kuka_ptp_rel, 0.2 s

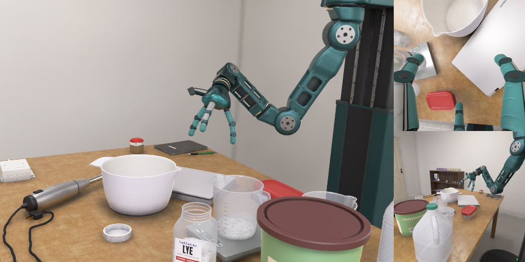R joints 34 21 112 60 -96 131, 516 -112 210, 35 22 -91, -67 -62 -41, 148, tips 0 -84 152, 72 42 153, -72 42 153. Torso joints 665. Camera 1207 989 514, -49 -84 -22, -87 50 4

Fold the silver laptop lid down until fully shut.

END
